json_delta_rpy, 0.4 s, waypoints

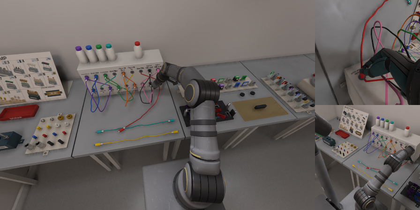R 664 28 77, 68 -24 -69, -19 85 -49, 0, tips 15 30 105, 15 43 106, 5 37 55. Base. Head -10 51. Camera 15 145 675, 62 -11 -78, -17 -98 0

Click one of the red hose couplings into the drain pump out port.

{"arm": {"position": {"x": -28.5, "y": -7.1, "z": 28.5}, "rotation": {"roll": 5.1, "pitch": -2.1, "yaw": -4.0}, "grip": 0.15, "thumb": {"thumb_x": -2.3, "thumb_y": -7.5, "thumb_z": -0.5}, "index": {"index_x": -2.7, "index_y": 14.1, "index_z": -0.8}, "middle": {"middle_x": -0.5, "middle_y": 0.5, "middle_z": 9.2}}, "base": {"forward": -0.1, "left": 0.0, "turn_left": 0.0}}
